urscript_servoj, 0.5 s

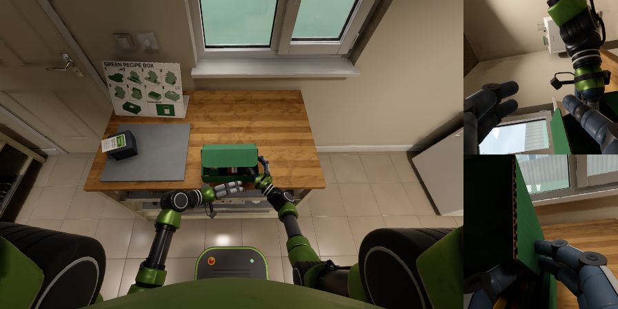R joints 0 -8 67 117 -57 -39, 555 -119 933, 99 14 2, 14 -99 -5, 0, tips 0 -13 144, 12 0 142, -12 3 144. L joints -9 -25 114 44 -61 -85, 369 -23 1035, 26 -96 -2, 24 9 -97, 50, tips 0 34 145, 12 -33 147, -12 -34 146. Torso joints 766. Base. Head 0 60. Camera 98 -1 1756, 50 0 -87, 0 -100 0
servoj([-0.0014, -0.1318, 1.1658, 2.0487, -0.9919, -0.6733]) # right
rq_move(255) # right
set_thumb([0.000, -0.013, 0.144]) # right
set_index([0.012, 0.000, 0.142]) # right
set_middle([-0.012, 0.003, 0.144]) # right
servoj([-0.1616, -0.4421, 1.9923, 0.7766, -1.0730, -1.4822]) # left
rq_move(153) # left
set_thumb([0.000, 0.034, 0.145]) # left
set_index([0.012, -0.033, 0.147]) # left
set_middle([-0.012, -0.034, 0.146]) # left
set_torso([0.766])
set_base([0.000, 0.000, 0.0000])
set_head([-0.0012, 1.0456])

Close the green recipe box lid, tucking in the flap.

servoj([-0.0026, -0.1300, 1.1618, 2.0517, -0.9931, -0.6818]) # right
rq_move(254) # right
set_thumb([0.000, 0.007, 0.133]) # right
set_index([0.012, -0.022, 0.126]) # right
set_middle([-0.012, -0.002, 0.143]) # right
servoj([-0.2566, -0.2912, 2.0830, 0.3812, -1.2061, -1.7245]) # left
set_index([0.012, -0.034, 0.147]) # left
set_middle([-0.012, -0.033, 0.146]) # left
set_head([-0.0029, 1.0457])
